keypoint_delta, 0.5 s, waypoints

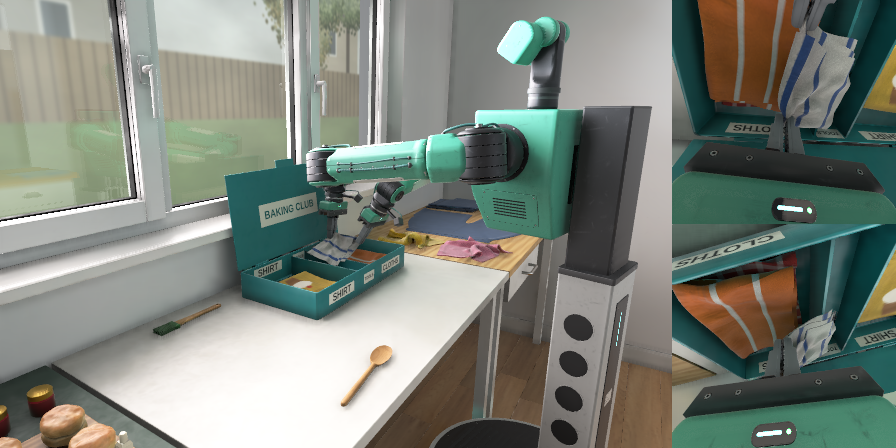R 83 424 1488, -44 87 20, -57 -10 -81, 2. L -18 425 1558, -9 99 -7, -58 -11 -81, 4. Base. Camera 543, 0 24 97, 100 0 0

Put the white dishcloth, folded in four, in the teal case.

R523512531494499494500499501 L522512531499499499494499492 B500500500
